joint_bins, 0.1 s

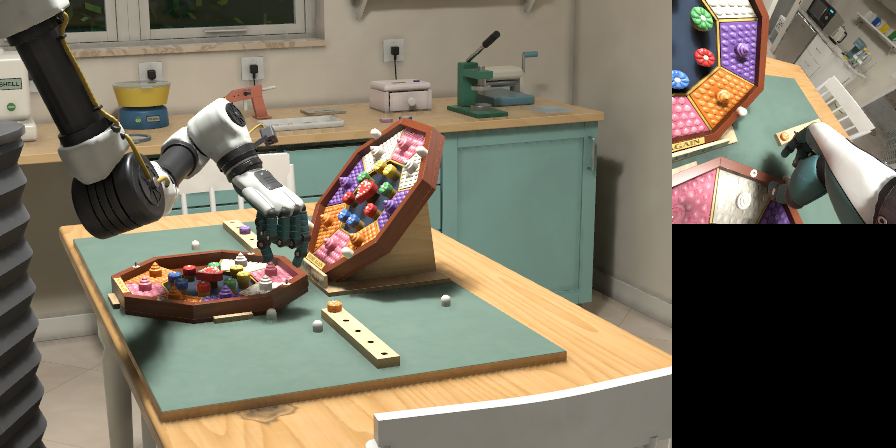R joints 3 20 94 -15 -111 107, 330 -454 878, 0 0 -100, -42 -91 0, 24, tips 15 19 125, 15 74 126, 6 43 74, -10 40 66, -21 39 59. Torso joints 446. Base. Camera -1301 -820 1331, 96 17 -24, 17 -99 -2

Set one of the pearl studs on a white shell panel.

115 142 137 144 128 139 56 128 128 128 128 126 128 128 128 128 128 128 128 128 128 128 128 128 128 128
